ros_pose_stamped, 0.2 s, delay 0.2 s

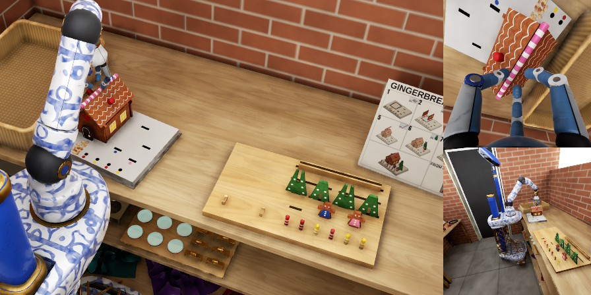R 509 146 1004, 0 0 -100, 12 99 0, 30, tips 0 -23 146, 20 11 146, -20 11 147. Base. Camera -702 -736 2216, 65 24 -72, 38 -93 3
pose: {position: {x: 0.5086, y: 0.1461, z: 1.0037}, orientation: {x: 0.061, y: 0.998, z: 0.000, w: 0.000}}
gripper: {position: 0.0302}
thumb: {thumb_x: 0.0000, thumb_y: -0.0234, thumb_z: 0.1464}
index: {index_x: 0.0200, index_y: 0.0115, index_z: 0.1464}
middle: {middle_x: -0.0198, middle_y: 0.0113, middle_z: 0.1468}
base: {forward: 0.0000, left: 0.0000, turn_left: 0.000}

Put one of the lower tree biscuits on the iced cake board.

pose: {position: {x: 0.5050, y: 0.0858, z: 1.0240}, orientation: {x: 0.139, y: 0.990, z: 0.001, w: 0.000}}
gripper: {position: 0.0300}
thumb: {thumb_x: 0.0000, thumb_y: -0.0235, thumb_z: 0.1464}
index: {index_x: 0.0201, index_y: 0.0114, index_z: 0.1463}
middle: {middle_x: -0.0196, middle_y: 0.0115, middle_z: 0.1464}
